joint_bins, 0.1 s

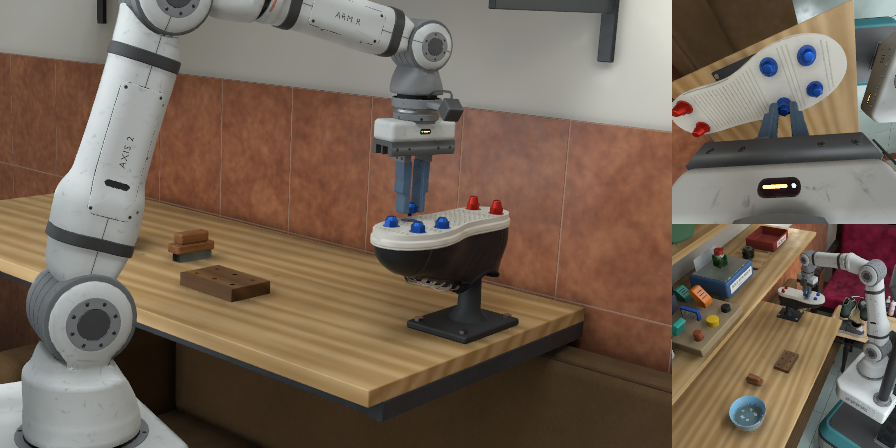R joints 3 10 95 0 76 -95, 531 -28 199, 0 0 -100, -100 -2 0, 16. Torso joints 321. Base. Camera -330 -1206 478, 52 83 -21, 85 -52 4

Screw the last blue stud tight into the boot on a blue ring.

128 128 128 128 128 128 0 128 128 128 128
